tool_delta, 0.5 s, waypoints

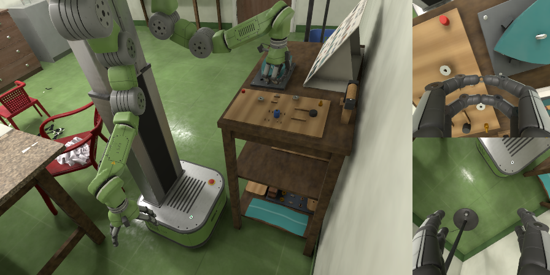R -360 793 432, 0 100 0, 90 0 44, 126, tips 18 -74 147, 18 74 147, -18 74 147, -18 -74 147. L 212 560 906, 0 100 -1, 73 0 69, 5, tips 19 10 131, 18 -11 130, -18 -6 129, -18 6 129. Base. Camera 1483, -9 67 73, 99 14 0

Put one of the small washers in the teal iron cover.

R500500500500500500500t500500500i500500500m500500500r500500500 L566571484500501559495t500497499i500506497m500503499r500497498 B500500500
